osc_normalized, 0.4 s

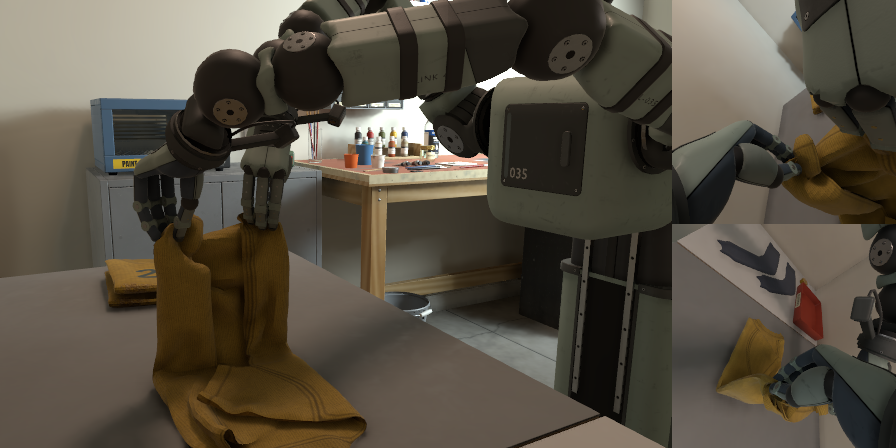R 520 -76 183, 1 -16 -99, 50 85 -13, 0, tips 13 37 104, 17 48 104, 4 45 106, -10 41 102. L 640 -78 182, 1 -22 -98, -40 89 -21, 1, tips 13 -30 105, 18 -43 105, 7 -44 106, -11 -38 102. Base. Camera 793 560 310, -49 -85 -19, -87 50 1

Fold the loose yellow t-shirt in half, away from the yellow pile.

[0.010, 0.232, -0.106, -0.073, 0.001, 0.000, 1.00, 0.000, 0.000, 0.000, 0.000, 0.000, 0.000, 0.000, 0.000, 0.000, 0.000, 0.000, 0.000, 0.010, 0.231, -0.110, -0.078, 0.004, -0.010, 1.00, 0.000, 0.000, 0.000, 0.000, 0.000, 0.000, 0.000, 0.000, 0.000, 0.000, 0.000, 0.000, 0.000, 0.000, 0.000]
